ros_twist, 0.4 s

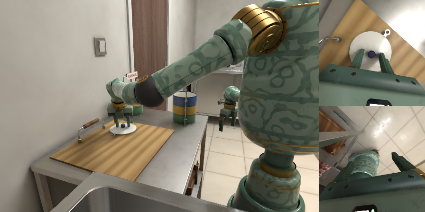R 362 -196 772, 0 0 -100, 0 -100 0, 110. L 544 403 880, 28 -20 -94, -57 -82 1, 44. Base. Camera -239 749 1251, 77 -56 -31, -59 -81 0

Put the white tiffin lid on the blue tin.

right_twist: {linear: {x: 0.000, y: 0.000, z: 0.000}, angular: {x: 0.00, y: 0.00, z: 0.00}}
right_gripper: {position: 0.110}
left_twist: {linear: {x: 0.000, y: 0.001, z: -0.001}, angular: {x: 0.00, y: 0.00, z: 0.00}}
left_gripper: {position: 0.000}
cmd_vel: {linear: {x: 0.000, y: 0.000}, angular: {z: 0.000}}
